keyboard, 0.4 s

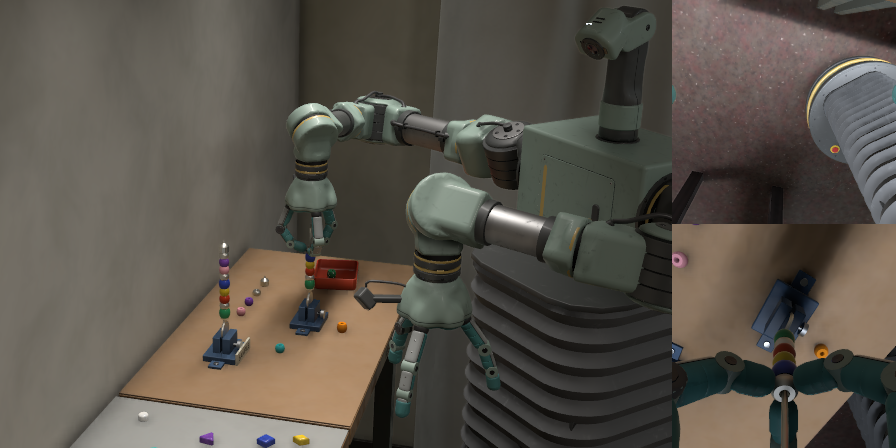R -32 699 1798, 0 100 0, 97 0 -23, 15, tips 0 -15 131, 14 7 132, -13 7 132. L 139 642 1202, 0 100 0, -51 0 86, 142, tips 0 82 147, 71 -41 147, -71 -41 147. Base. Camera 844, 1 34 94, 100 -2 0

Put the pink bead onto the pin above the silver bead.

R> a9 r61 w3 z11 thumb 0 -5 1 index 3 2 0 middle -4 2 1
